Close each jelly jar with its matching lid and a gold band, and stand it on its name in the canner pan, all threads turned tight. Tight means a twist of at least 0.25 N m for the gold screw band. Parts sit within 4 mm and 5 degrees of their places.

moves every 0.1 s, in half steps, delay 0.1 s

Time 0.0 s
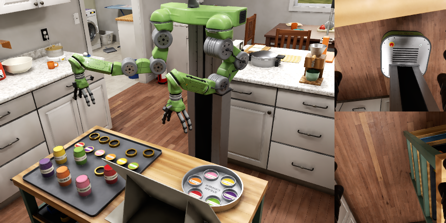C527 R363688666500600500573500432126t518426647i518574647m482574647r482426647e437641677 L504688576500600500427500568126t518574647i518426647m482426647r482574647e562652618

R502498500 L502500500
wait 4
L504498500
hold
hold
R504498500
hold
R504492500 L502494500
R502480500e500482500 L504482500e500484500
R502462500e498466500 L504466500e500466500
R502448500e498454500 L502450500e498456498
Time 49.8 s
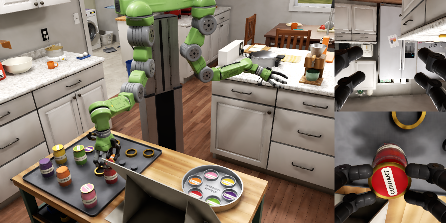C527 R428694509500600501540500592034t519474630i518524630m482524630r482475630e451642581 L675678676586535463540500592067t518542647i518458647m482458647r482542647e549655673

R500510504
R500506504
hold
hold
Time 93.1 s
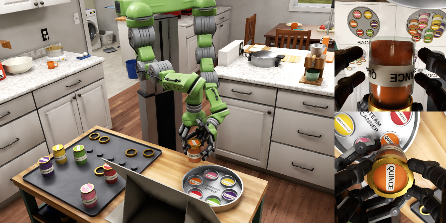C527 R520666502500600500404500471040t519473646i518528645m482528645r482472645e488614572 L521680503447534422583500444067t518542647i518458647m482458647r482542647e551650629

R500498504i503458480m503458479r504540482
R500498504i503458480m503458479r504540482
Ri503458480m503458479r504540482
Ri503458480m503458479r504540482
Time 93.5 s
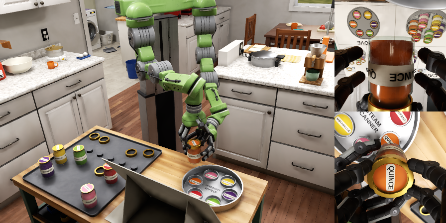C527 R520667502500600500404500471040t519473646i518528645m482528645r482472645e488614572 L521680503447534422583500444067t518542647i518458647m482458647r482542647e551650629

Ri504458480m503458479r504540482
Ri504458480m503458479r504540482 Lt500496500i500504500m500504500r500496500
R500496502500502500500i504458480m503458479r504540482 Lt500490500i500509500m500509500r500491500
R500496502500504500500i504458480m503458479r504540482 Lt500488500i500512500m500512500r500488500
R500496502500506500500i504458480m503458479r504540482 Lt500497499i500504499m500504499r500496499
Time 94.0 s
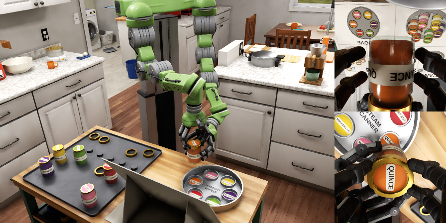C527 R520667502500600500404500473040t519473646i518528645m482528645r482472645e488614572 L521680503447534422583500444054t518535647i518465647m482465647r482535647e551650629

R500496504500510500500i504458480m503458479r504540482 Lt500489497i500516496m500515496r500484496
R500496504500522500500i504458480m504458479r504540482 Lt500477492i500532489m500532489r500467489
R500496504498538500500i504459480m504458479r504540482 Lt500468488i500543482m500543482r500456481
R500496504498564500500i504459480m504458479r504540482 Lr500457482
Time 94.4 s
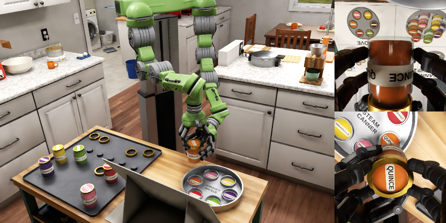C527 R520667502500600501401500488040t519473646i518528645m482528645r482472645e488615571 L521680503447535422583500444050t518533646i518467646m482467646r482533646e551650629

R500496504500586500500i504459480m504458479r504540482 Lt500470489
R500496502500606500500i504459480m504458479r504540482
R502496502500616500500i504459480m504458479r504540482
R502498504498620502500i504459480m504458480r504540482
